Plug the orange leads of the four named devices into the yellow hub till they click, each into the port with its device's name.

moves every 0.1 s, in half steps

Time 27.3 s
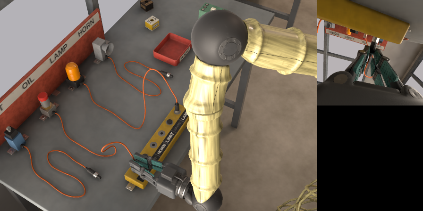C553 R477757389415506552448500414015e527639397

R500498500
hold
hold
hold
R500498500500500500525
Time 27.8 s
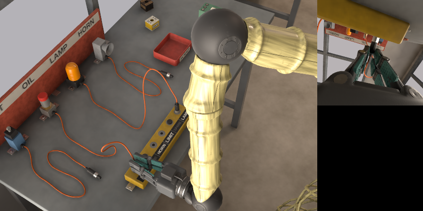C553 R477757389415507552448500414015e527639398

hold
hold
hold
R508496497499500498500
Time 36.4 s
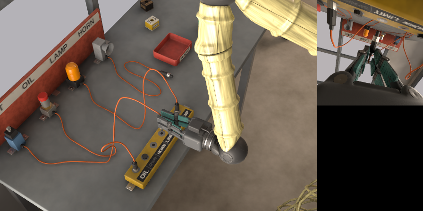C553 R497748422415507552448500415015e530633437

R501500502
R501500502500500500500
hold
R499498498
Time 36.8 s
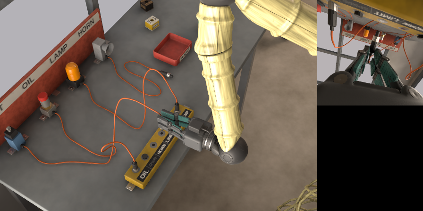C553 R497748422415507552448500415015e530633437

hold
R500500500
R500506500e497502485
R497512500e494502470
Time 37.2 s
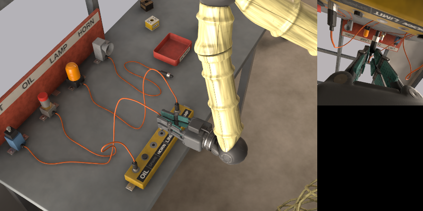C553 R497748422415507552448500415015e530633436

R497518500e490506465
R497520500e490510465
R498518501e493508466
R500514500e495504465
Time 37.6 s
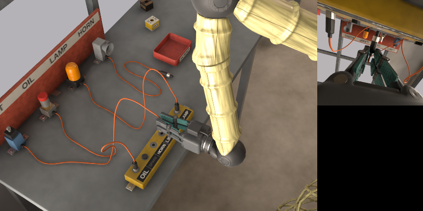C553 R497752423415507552448500415015e528634428

R500510497e497502468
R500508497e498502470
Re500500483
R500502500
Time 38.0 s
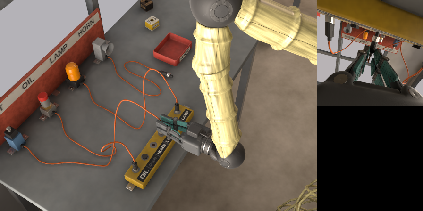C553 R497754422415507552448500415015e528635422

hold
hold
R502506499e498502484
R502510499e497504468
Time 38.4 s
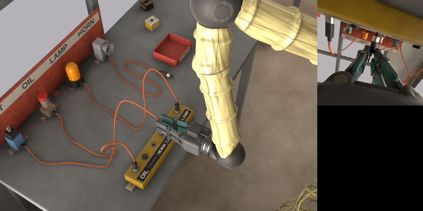C553 R497754423415507552448500415014e528635421

R502512499e497504465
R500514500e498506470
R500516500e497508482
R500514500
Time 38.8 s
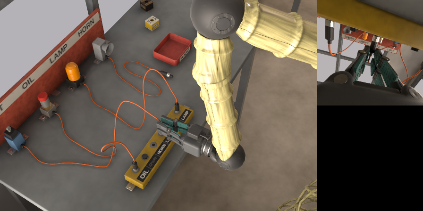C553 R497756422415506552448500415015e527636414

R500510500
hold
R500506500
R500502500
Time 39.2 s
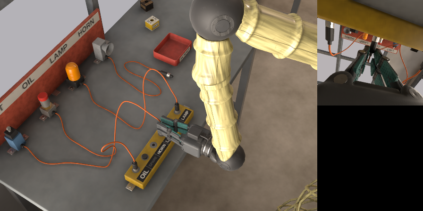C553 R497756422415505552448500415014e527636414

R500500500
R500498500
hold
hold
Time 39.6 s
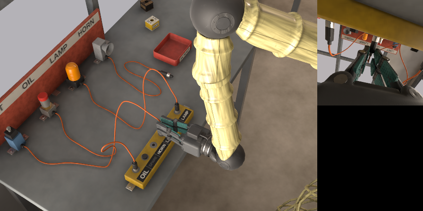C553 R497756423415507552448500415014e527635414

R500498500500500500525
hold
hold
hold
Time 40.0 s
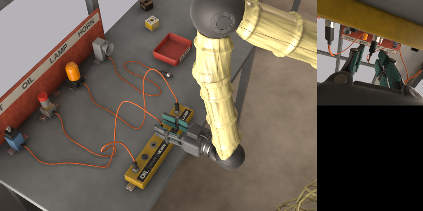C553 R497756423415507552448500415040e528635414

hold
hold
R505496497498500497500
R510492493497500492500
R518480490492500486500
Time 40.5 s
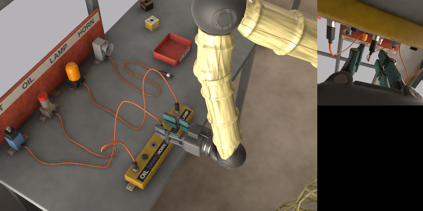C553 R498755422415510552448500415040e529633415

R522466489487498478500
R520454498485498472500
R515444511483498468500
R507440527481498467500
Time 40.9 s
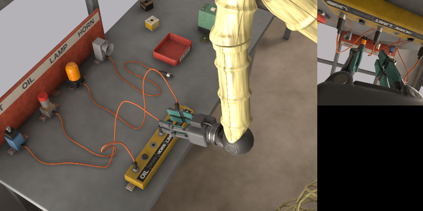C553 R502746422419532549449501414040e543612427

R499438544481498467500
R495440562481498467500
R491446577481498467500
R487452585481498469500e631444603
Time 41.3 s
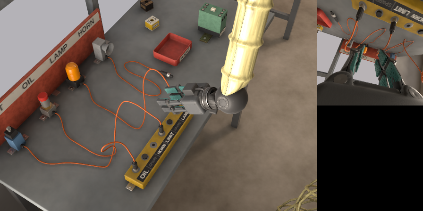C553 R501733435430558542450503413040e572591452

R483460590481498469500e616458575
R484472595484498470500e592464533
R483480598485498472500e562466491
R485486586487498475500e529470458
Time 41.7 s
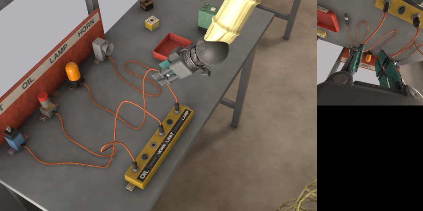C553 R497727456445577532452502412040e593583461

R487492565491498480500e503476439
R490498551493500483500e488486445
R490500549492500486500e495502496
R492504552492500486500e510522574
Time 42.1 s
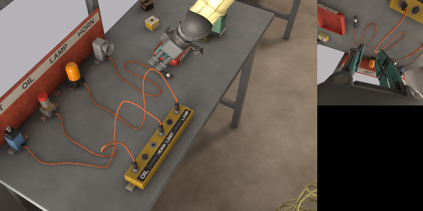C553 R494725469455586526453502412040e593580454

R494512558491500484500e518538619
R494516561490498482500e517546618
R493518556491498480500e512552604
R492524552489498478500e507566610
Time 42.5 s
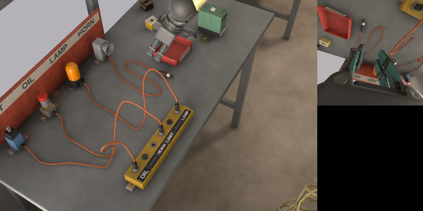C553 R492728483467592519454502411040e597590479

R493534559487498475500e500580615
R494550565485498472500e488588604
R496568557484498470500e471594587
R496580539484498470500e456592565
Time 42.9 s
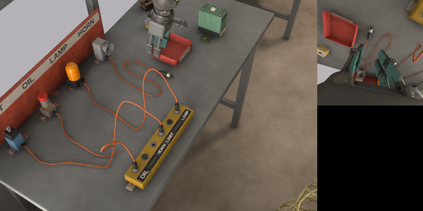C553 R491739496487599507456501410040e594609502

R499584523485498472500e446584545
R502576513488498476500e451570527
R502558506492500486500e463548514
R500532500495500493500e479528508
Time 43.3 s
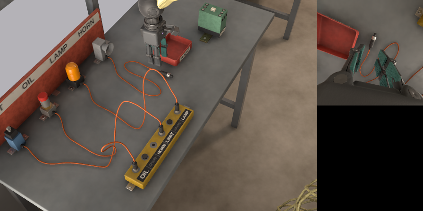C553 R491756500505600498457500410040e583625509

R500508497
R500500497500500500500
hold
hold
